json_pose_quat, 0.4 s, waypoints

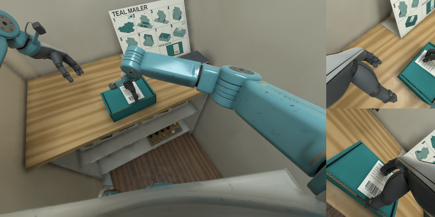R 529 72 927, -13 -5 -99, 91 39 -14, 87, tips 15 -1 124, 22 103 124, 4 98 124. L 577 279 1015, -38 -41 -83, -90 -5 44, 87, tips 15 4 124, 21 -98 126, 5 -98 125. Base. Head -8 57. Camera 122 -10 1396, 55 -8 -83, -14 -99 0
{"right": {"position": [0.529, 0.072, 0.927], "rotation": [0.042, -0.550, -0.832, 0.058], "gripper": 0.087, "thumb": [0.015, -0.001, 0.124], "index": [0.022, 0.103, 0.124], "middle": [0.004, 0.098, 0.124]}, "left": {"position": [0.577, 0.279, 1.015], "rotation": [0.295, 0.724, -0.624, -0.010], "gripper": 0.087, "thumb": [0.015, 0.004, 0.124], "index": [0.021, -0.098, 0.126], "middle": [0.005, -0.098, 0.125]}, "base": [0.000, 0.000, 0.000], "head": [-0.137, 0.987]}

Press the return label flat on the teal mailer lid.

{"right": {"position": [0.524, 0.069, 0.923], "rotation": [0.045, -0.551, -0.831, 0.065], "gripper": 0.084, "thumb": [0.015, -0.001, 0.125], "index": [0.022, 0.095, 0.125], "middle": [0.003, 0.100, 0.126]}, "left": {"position": [0.578, 0.279, 1.015], "middle": [0.005, -0.098, 0.126]}, "head": [-0.134, 0.987]}
